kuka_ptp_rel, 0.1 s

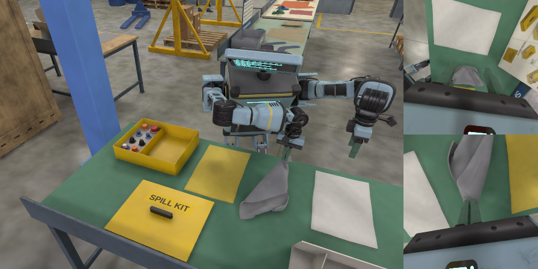R joints 130 1 -95 94 98 -91 -61, 427 57 188, 9 -11 -99, -46 -89 6, 2. L joints 144 29 -98 65 -70 105 101, 585 234 359, -1 0 -100, 90 -44 -1, 64. Torso joints 407. Base. Camera 1323 -366 996, -81 4 -59, 5 100 -1

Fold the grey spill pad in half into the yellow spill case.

R: PTP_REL {A1 -0.23, A2 0.16, A3 0.08, A4 0.04, A5 0.37, A6 0.03, A7 2.24}
R: GRIP(1.1)
L: GRIP(63.1)
